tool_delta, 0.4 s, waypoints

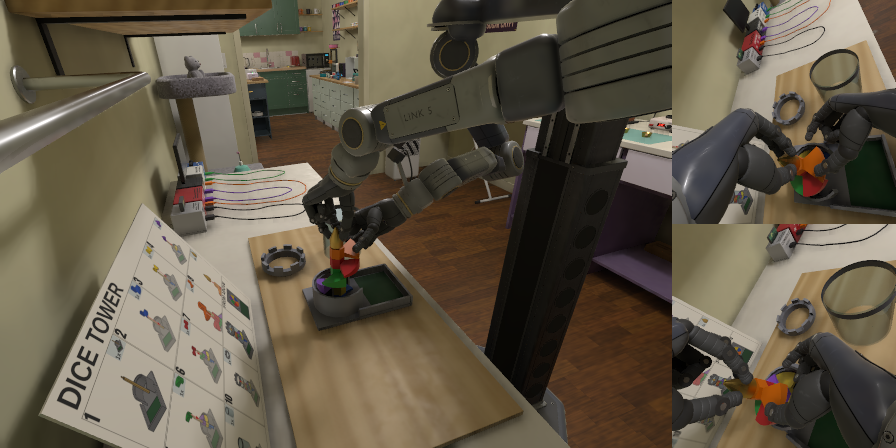R 8 372 620, -59 42 -69, -59 36 72, 35, tips 15 13 124, 15 81 126, 6 43 74, -10 40 66, -21 39 59. L -10 322 591, 7 100 -2, 69 -6 -72, 11, tips 14 -32 124, 24 -54 125, 5 -62 126, -10 -43 56, -22 -42 50. Base. Camera 502, -2 46 89, 100 4 0

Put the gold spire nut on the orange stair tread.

R494505503498498499485t487513497m500500500r500500500l500500499 L500503501498497571489t500492498i500501499m501510496r500500500l501500500 B500500500
